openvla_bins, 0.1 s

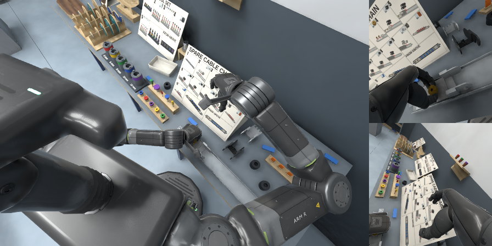R 118 -91 592, 1 31 95, -19 -93 30, 76, tips 15 1 124, 24 92 126, 7 92 125, -10 41 66, -22 39 60. L 46 87 839, 4 46 89, -65 68 -33, 19, tips 16 -29 125, 24 -63 126, 6 -63 125, -10 -40 63, -21 -39 57. Base. Camera 817, -3 -46 -88

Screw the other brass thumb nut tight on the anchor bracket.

128 128 128 128 128 128 203 128 128 128 128 128 128 128 128 128 128 128 128 128 128 128 128 128 128 129 135 140 8 128 126 126 128 130 127 127 129 127 128 128 127 128 128 128 128 128 128
